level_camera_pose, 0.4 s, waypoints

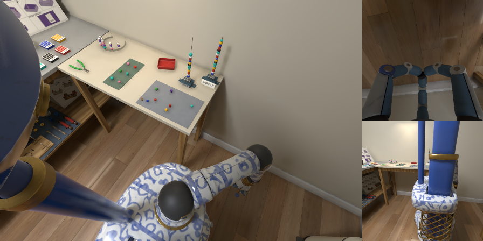R 434 1154 244, 0 100 -1, -38 1 93, 7, tips 0 -11 131, 10 6 131, -10 6 132. Base. Camera 1479, 5 84 54, 100 -6 0
R608789311500600499462501593007t500500500i500500500m500500500 B500500500

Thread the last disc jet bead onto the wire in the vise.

R608779311500600499462501593000t500501499i497501499m505497496
